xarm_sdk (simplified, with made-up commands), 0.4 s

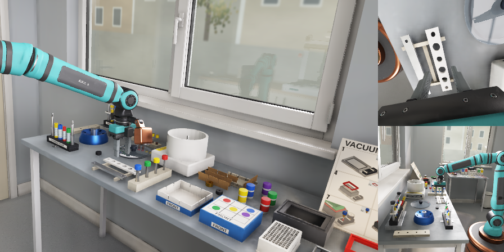R 596 -214 76, 0 0 -100, 98 -20 0, 46. Camera -383 -913 533, 89 38 -26, 41 -90 10
arm.set_servo_cartesian([596.2, -213.8, 76.1, 180.0, -0.1, 78.2])
arm.set_gripper_position(355)

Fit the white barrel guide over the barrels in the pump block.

arm.set_servo_cartesian([595.1, -213.7, 50.0, 179.9, -0.2, 78.2])
